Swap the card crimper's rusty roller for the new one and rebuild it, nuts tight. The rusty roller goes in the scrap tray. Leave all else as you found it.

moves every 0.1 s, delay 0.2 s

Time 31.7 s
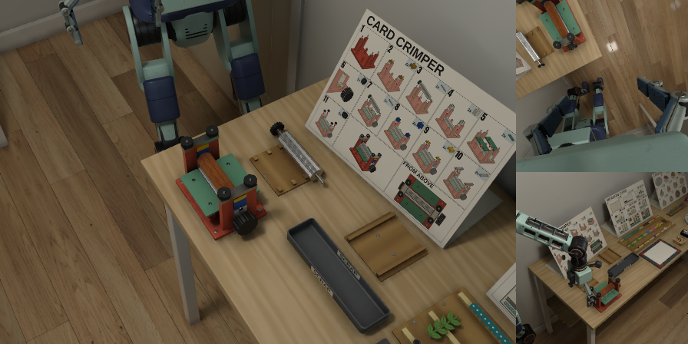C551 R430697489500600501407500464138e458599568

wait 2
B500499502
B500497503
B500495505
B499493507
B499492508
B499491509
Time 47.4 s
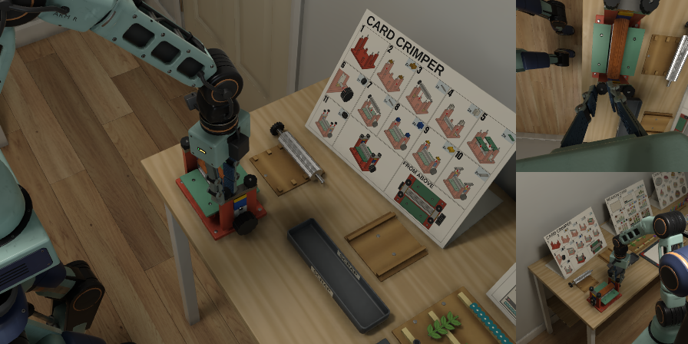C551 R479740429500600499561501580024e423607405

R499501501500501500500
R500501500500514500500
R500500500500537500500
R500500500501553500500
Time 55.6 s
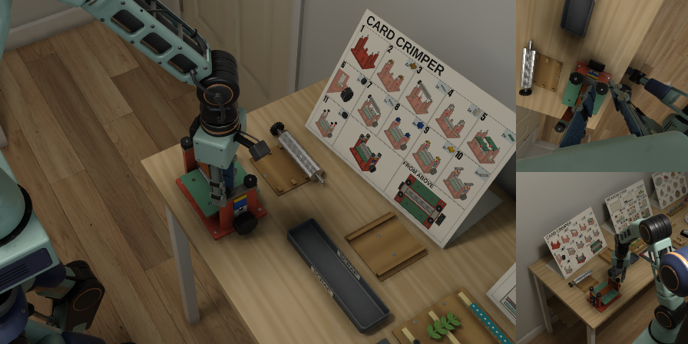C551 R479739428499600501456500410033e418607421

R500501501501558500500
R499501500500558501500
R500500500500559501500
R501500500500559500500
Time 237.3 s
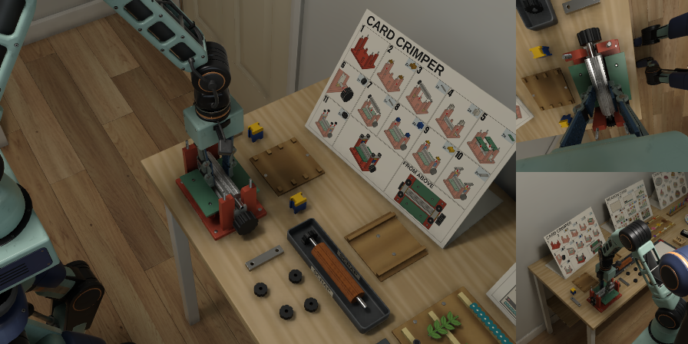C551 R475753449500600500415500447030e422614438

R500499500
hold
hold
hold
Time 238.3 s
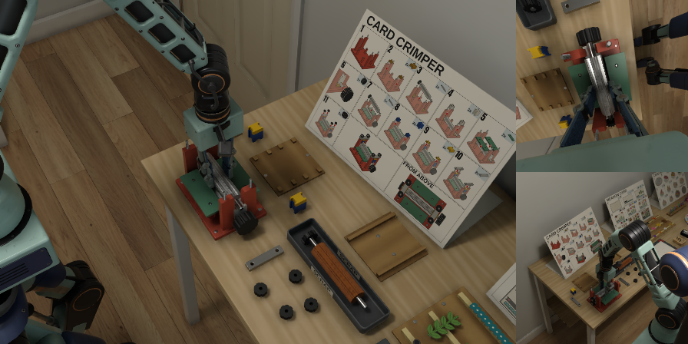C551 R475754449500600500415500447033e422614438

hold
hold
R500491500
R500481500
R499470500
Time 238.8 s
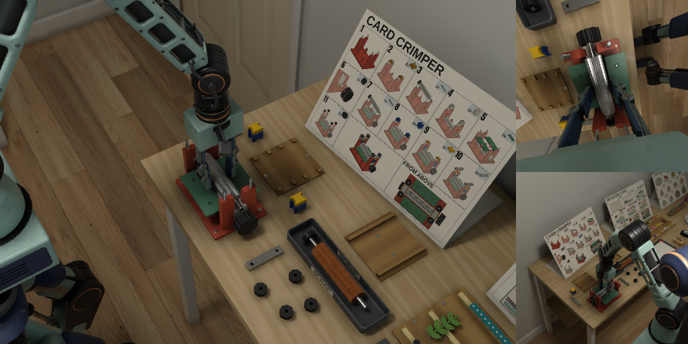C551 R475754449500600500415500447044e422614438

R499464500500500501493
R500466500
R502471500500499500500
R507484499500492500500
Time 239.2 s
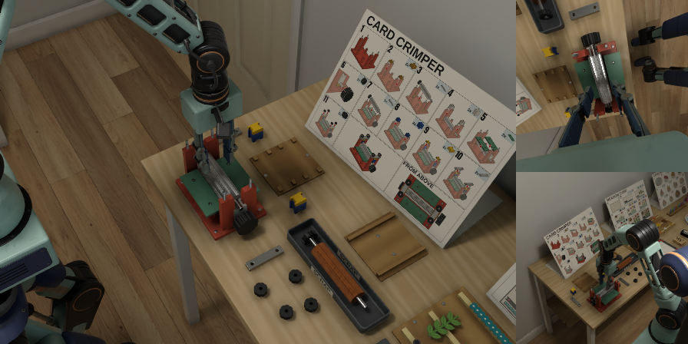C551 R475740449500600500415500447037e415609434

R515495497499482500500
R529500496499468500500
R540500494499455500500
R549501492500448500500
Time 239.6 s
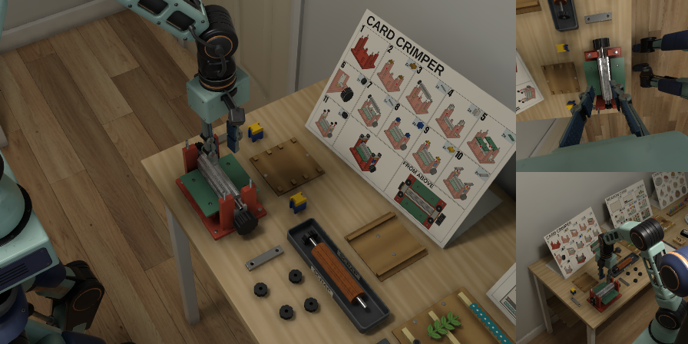C551 R480734448500600500428500431037e413607431

R553504492500446500500
R552514492500446499500
R547525492500448499500
R537535494500458499500
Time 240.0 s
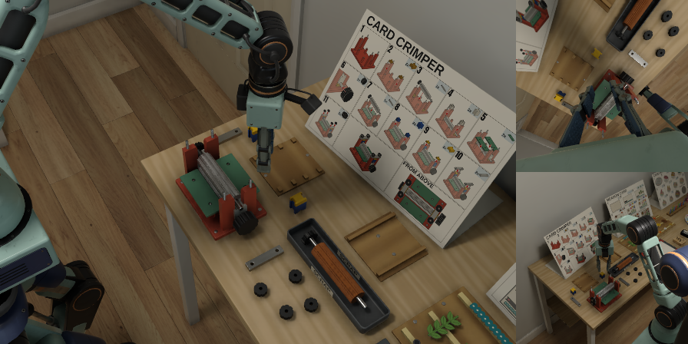C551 R502735445499600500497500400037e429614429

R525539497500471499500
R512534499500485498500
R504528500500495498500
R500520501
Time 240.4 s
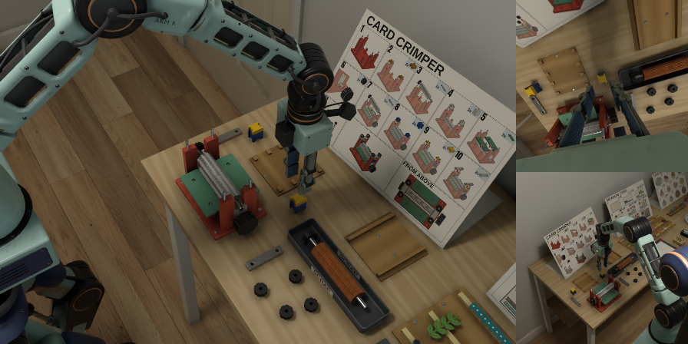C551 R516751442498600499551500414037e446628426

R499512500
R499504500
hold
hold
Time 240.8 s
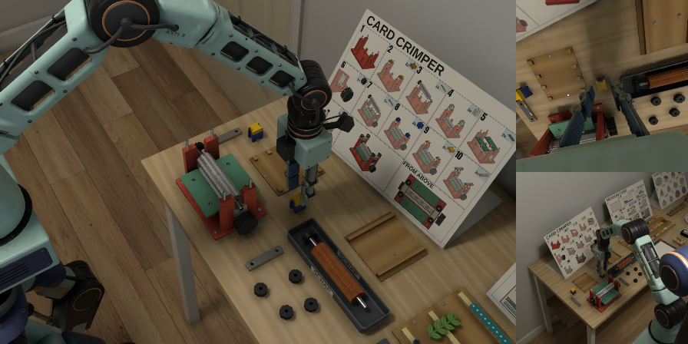C551 R516758442500600499553500415037e450632426

hold
R500505500
R500510500
R500514500501499500500
R500514500
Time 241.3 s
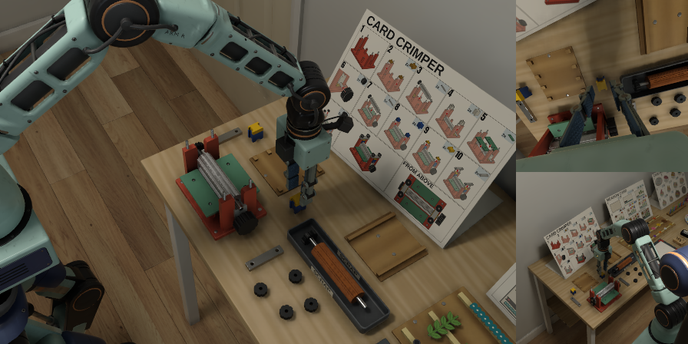C551 R516759442500600499552499415037e450633426

R500511500500500500500
R500506500
R500503500
hold
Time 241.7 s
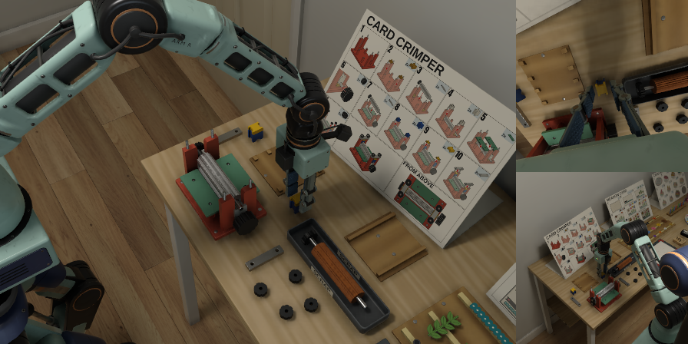C551 R516765442500600500553500415037e452636426

hold
R500499500500500500463
hold
R500500500
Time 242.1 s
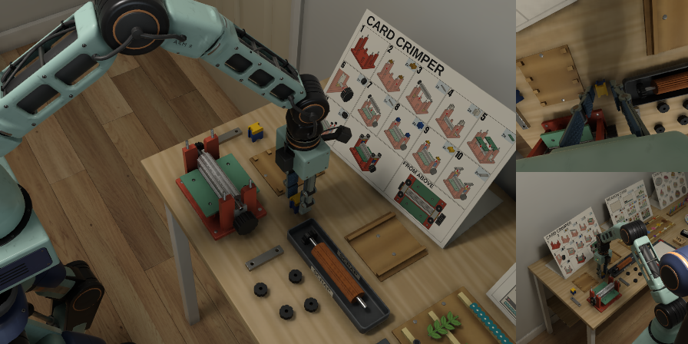C551 R516765442500600500553500415037e452636427

hold
hold
hold
hold
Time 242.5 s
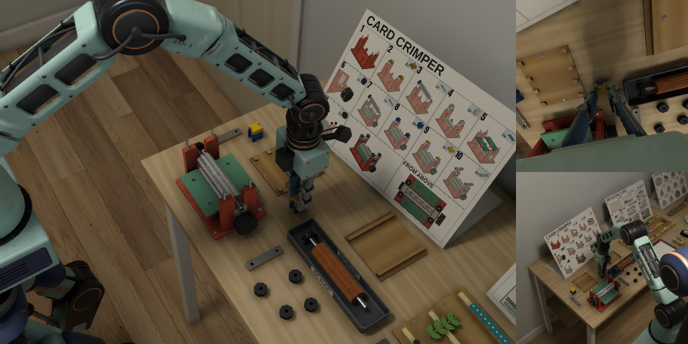C551 R516765442500600500553500415020e452636427

hold
R500492500
R500481500
R499470500
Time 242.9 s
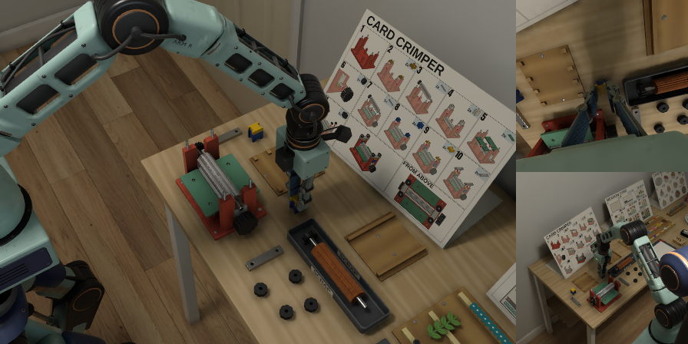C551 R516765442500600500553500415020e452636427

R499463500
R499459500
R498459499
R490461496
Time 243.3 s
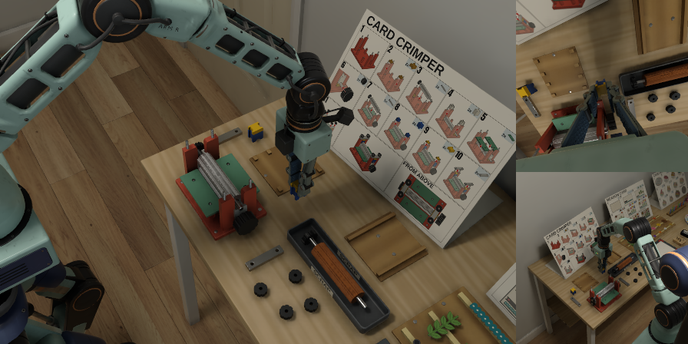C551 R516751442500600500553500415020e448629425

R480462493
R466468489
R456479485
R453490484
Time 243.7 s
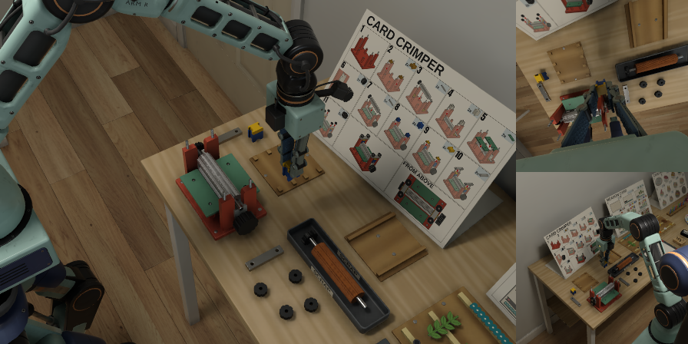C551 R510733440501600500553500415020e438619422

R455497485
R465501488
R478503492
R490510497500501501500
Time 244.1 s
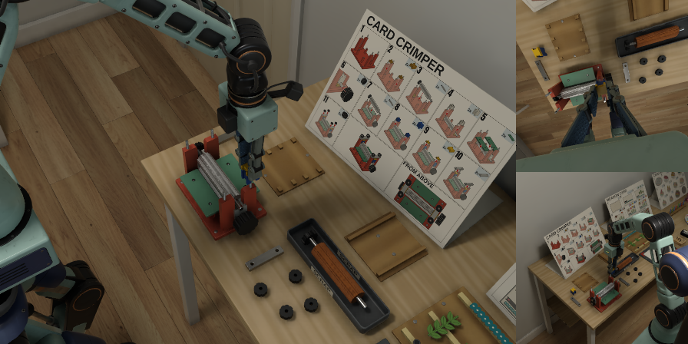C551 R490729434501600500553500415020e422607417

R497517499
R500516500
R501511500
R500505500
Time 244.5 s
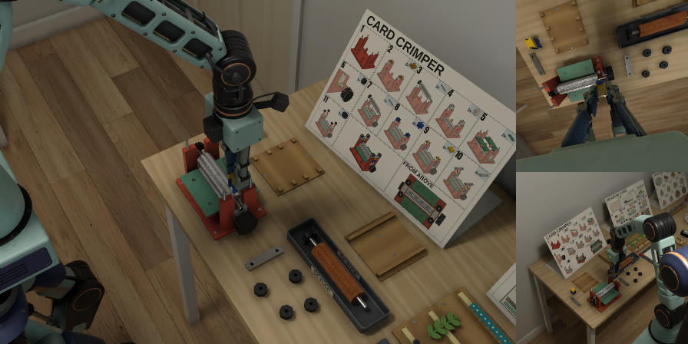C551 R485734432500600500552500415020e420606416

hold
hold
R500500500
R500502500
R500503500
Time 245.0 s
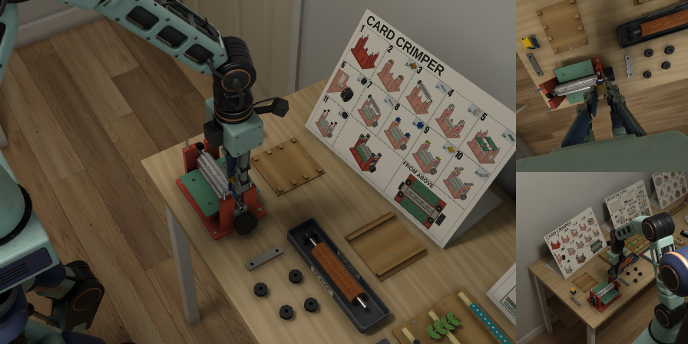C551 R485736432500600500552500415020e422607417

R500504500
R500505500
R500506500
R499505500
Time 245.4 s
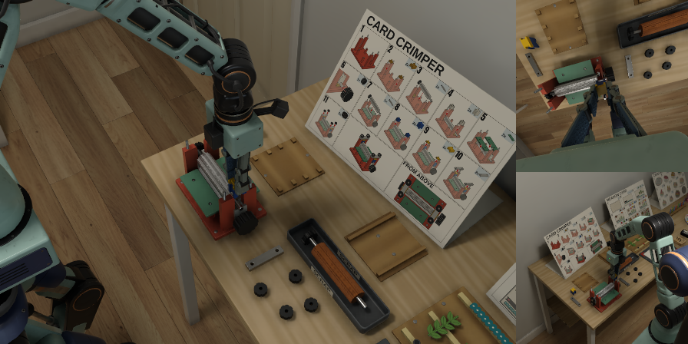C551 R485738432500600500552500415020e422607417

R500505500
R500506500
R500506500
R500506500
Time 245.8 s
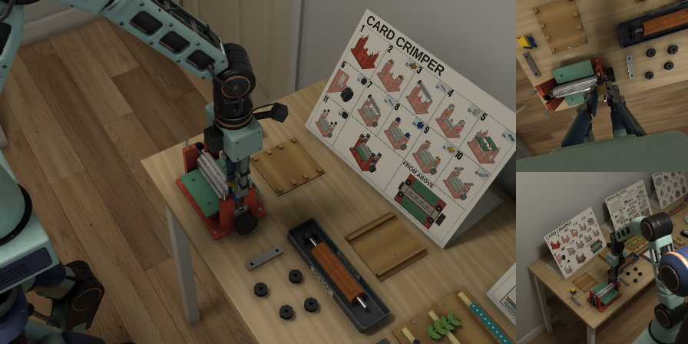C551 R485740432500600500552500415020e424608417

R500505500
R500505500
R500506500
R500506500
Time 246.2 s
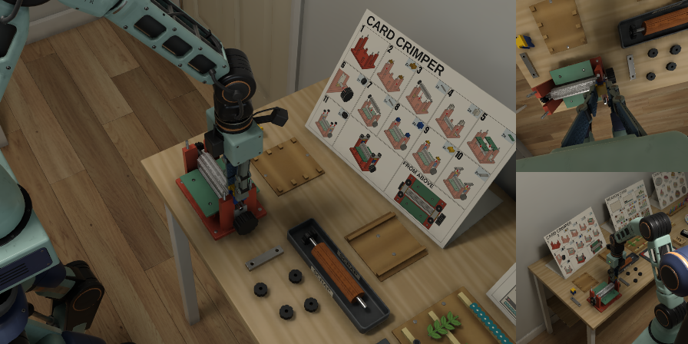C551 R485743432500600500552500415020e425609418

R500506500
R500505500
R500505500
R500505500
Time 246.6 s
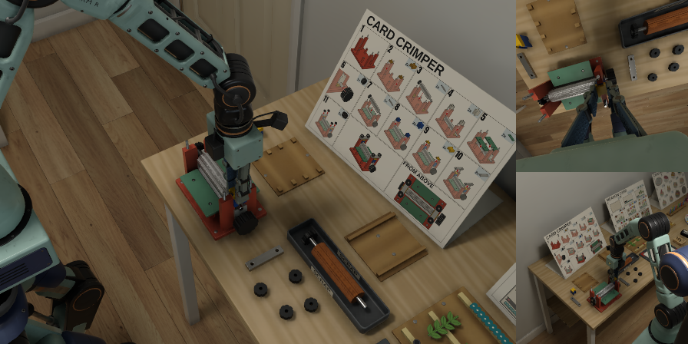C551 R485745432500600500552500415020e427610418

R500506500
R500504500
hold
R500502500
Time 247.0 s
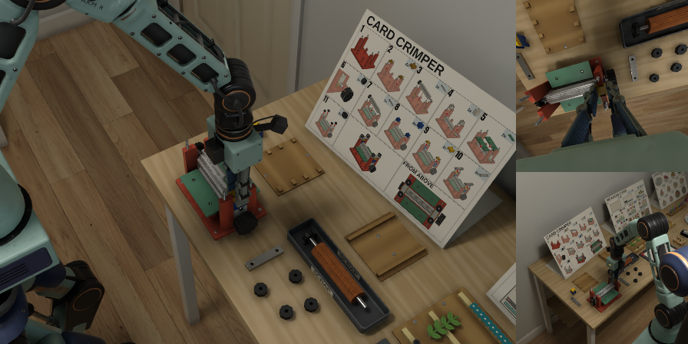C551 R485748432500600500552500415020e428611419

hold
R500500500
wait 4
R500500500500500500514
hold
hold
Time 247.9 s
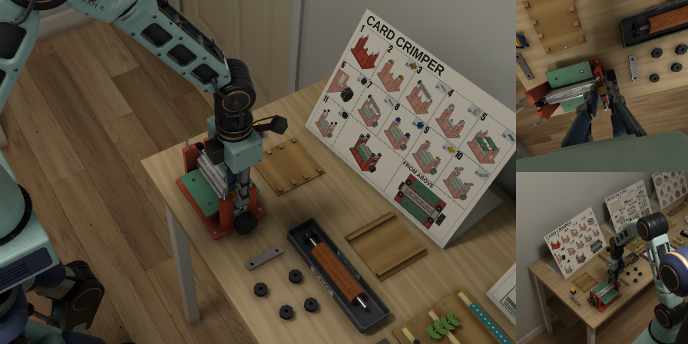C551 R485747432500600500552500415020e428611419

hold
hold
hold
R500492500
R500483500
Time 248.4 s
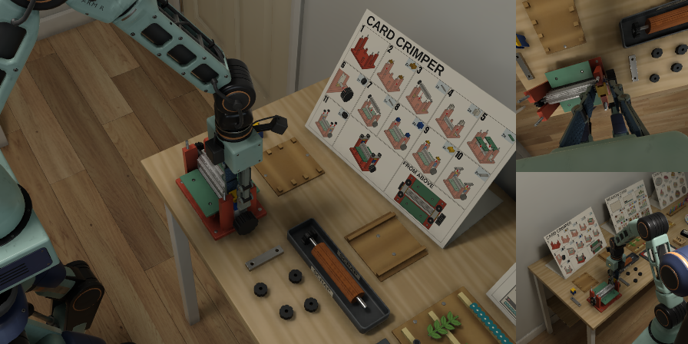C551 R485747432500600500552500415035e428611419

R500474500
R500469500
R500477500
R500489501499500501503
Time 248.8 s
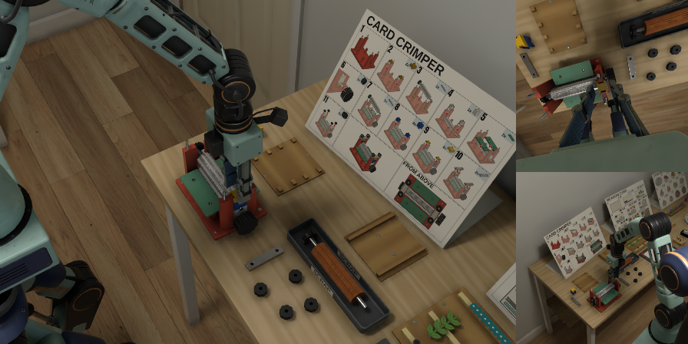C551 R485741432500600500552500415034e424608417

R501497507
R502499515
R504500529
R506501542
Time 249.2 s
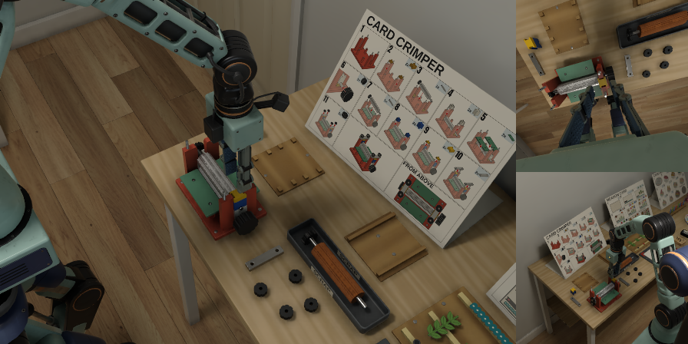C551 R486734433500600500552500415038e421607417

R507501550
R508501554
R508508556
R508518557501499500500
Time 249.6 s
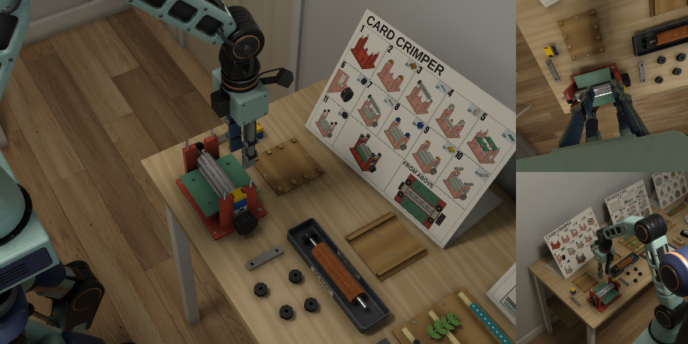C551 R488734450499600499552499415038e424610424

R508529555
R508536553
R507537545
R505533535
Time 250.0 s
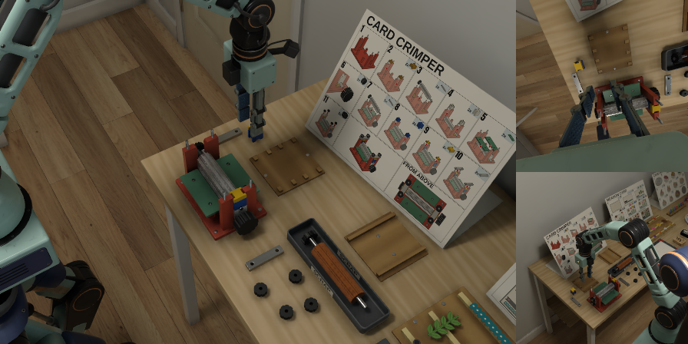C551 R492742475499600499553500415038e432620437

R503526521
R502517509
R501508502
R500503500
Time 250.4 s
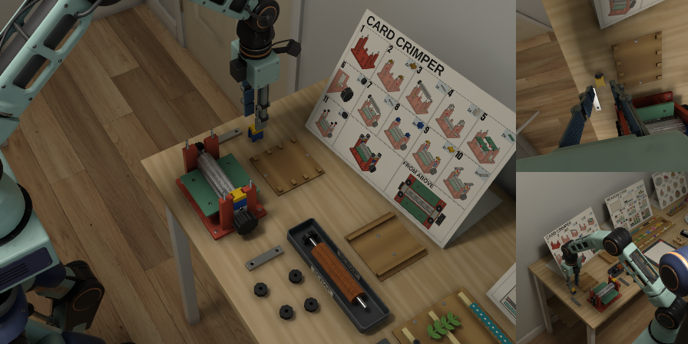C551 R494756491499600499553499415038e438633449

hold
hold
hold
R500504500
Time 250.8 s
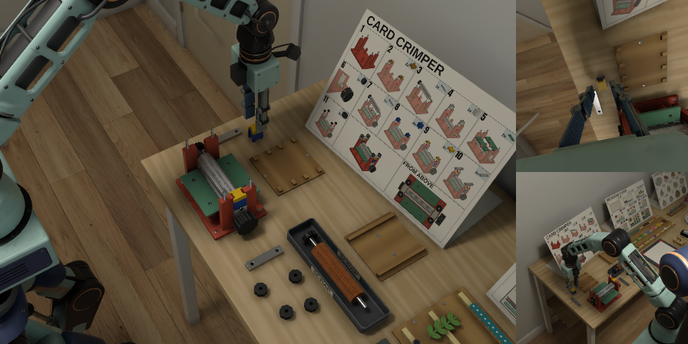C551 R494758491500600500553500415037e439634449

R500509500
R500513500
R500515500
R500511500
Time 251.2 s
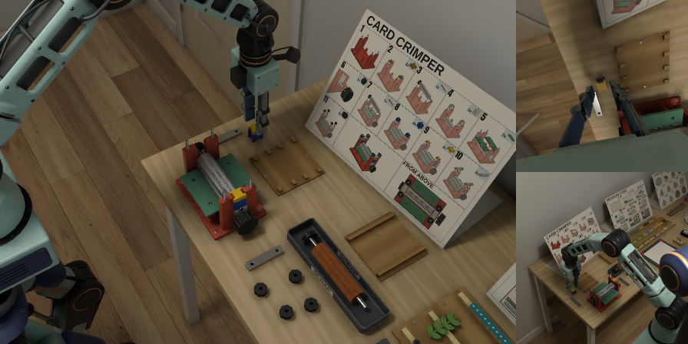C551 R494761491500600500553500415038e439635450

R500507500
R500503500
hold
R500500500500500500462
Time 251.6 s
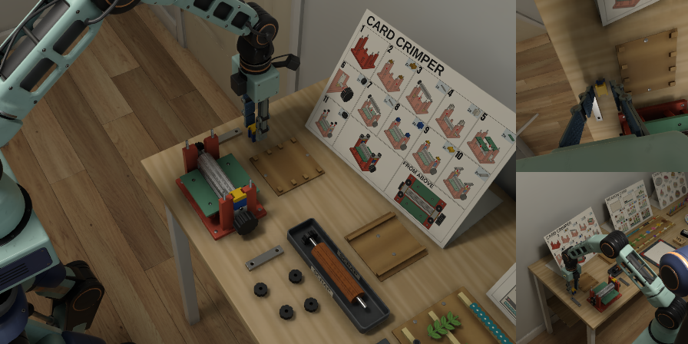C551 R494765491499600500553500415037e441638451

hold
R500500500
hold
hold
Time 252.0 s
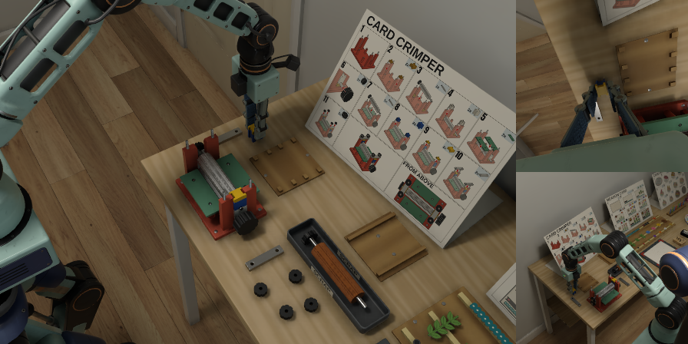C551 R494765491500600500553500415021e441638451

hold
hold
hold
R500491500
R500481500
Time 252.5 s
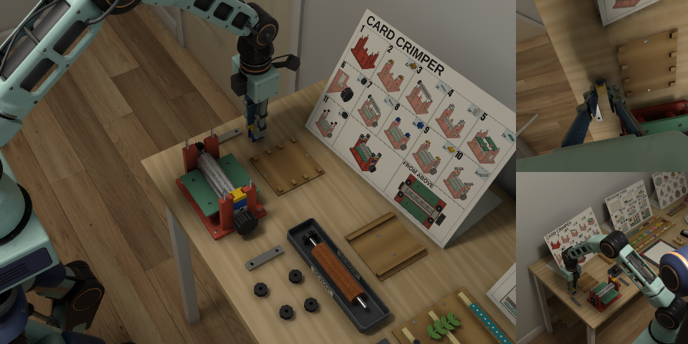C551 R494765491500600500553500415020e441638451

R500470500
R499463499
R497460497500500500500
R493460493
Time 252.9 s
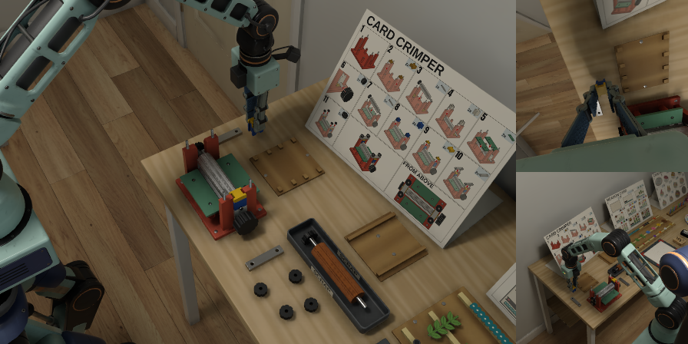C551 R494758491500600500553500415020e438634449

R484460485
R474461476
R466468467
R462478462
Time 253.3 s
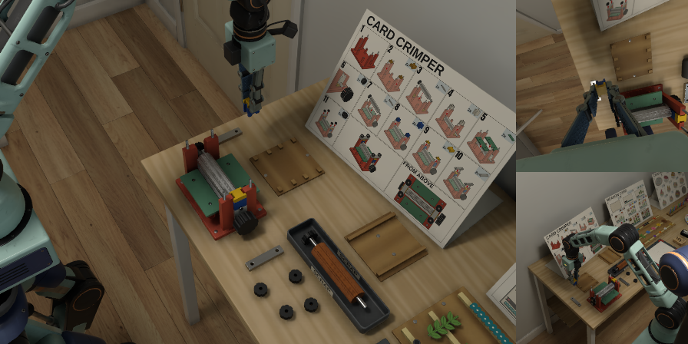C551 R491740488500600500553500415020e431622443

R462490463
R464498466
R472502473
R482503482
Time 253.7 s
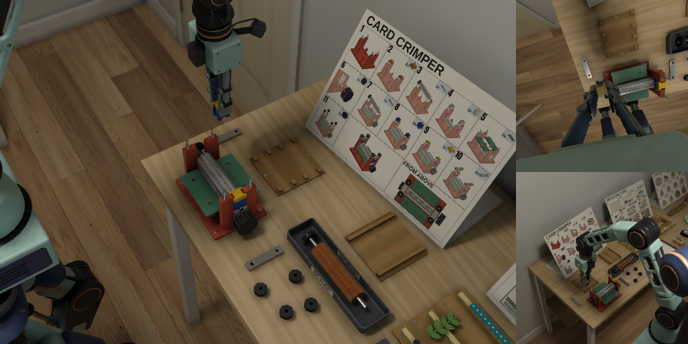C551 R475729473501600501553500415020e416608430

R491510491
R497517497
R500517500
R500512500
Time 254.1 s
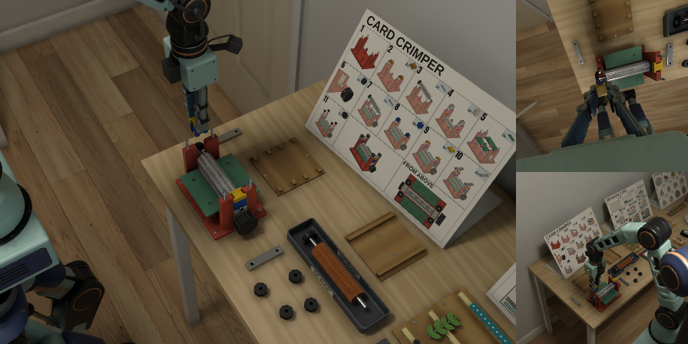C551 R466731464500600500553500415020e411604425

hold
R500501500
hold
hold
